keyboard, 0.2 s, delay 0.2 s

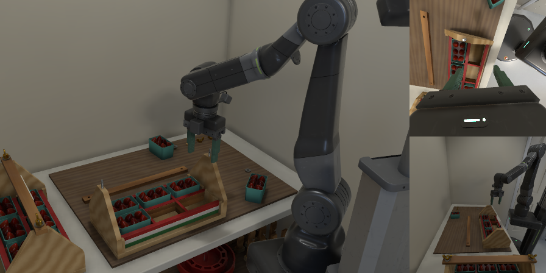R 25 605 1094, 0 100 0, 79 0 -61, 73. Base. Camera 834, 2 45 89, 100 -5 0

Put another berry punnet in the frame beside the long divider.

> d40 f2 w27 q3
